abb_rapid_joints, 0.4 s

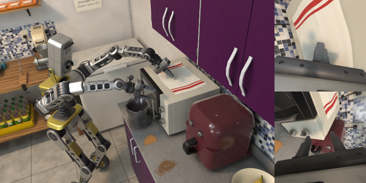R joints 129 4 -132 64 -60 23 -65, 670 41 310, 75 44 -50, 42 26 87, 55. L joints 121 20 -124 41 -73 60 -62, 716 277 300, 66 11 -74, -73 -13 -67, 0. Torso joints 391. Camera 1153 -992 1163, -39 71 -59, 90 42 -10
T_ROB_R: MoveAbsJ [129.5,4.0,-131.7,64.1,-60.2,22.8,-64.6], vmax, fine, tool0;
T_ROB_R: g_MoveTo 55.4;
T_ROB_L: MoveAbsJ [121.0,20.0,-124.3,40.8,-73.0,60.3,-61.9], vmax, fine, tool0;
T_ROB_L: g_MoveTo 0.0;
Set_torso [390.8];

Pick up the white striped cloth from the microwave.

T_ROB_R: MoveAbsJ [129.5,4.0,-131.7,64.2,-60.2,22.8,-64.7], vmax, fine, tool0;
T_ROB_L: MoveAbsJ [120.7,21.0,-125.0,43.5,-73.9,58.7,-60.1], vmax, fine, tool0;
